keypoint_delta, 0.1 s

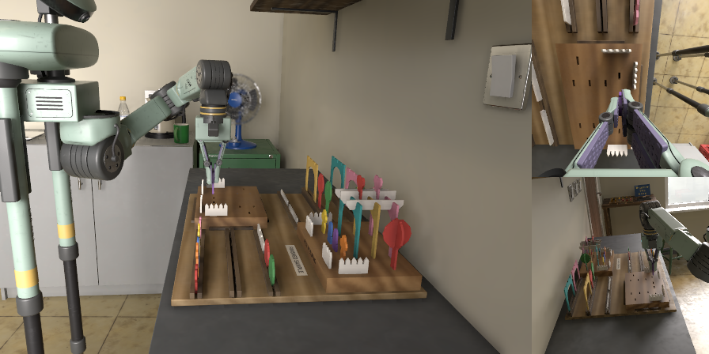R -122 270 1045, 0 100 0, -99 0 -12, 3. Base. Camera 386, 1 25 97, 100 -3 0

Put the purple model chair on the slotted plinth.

R500516516496500501505500502 B500500500
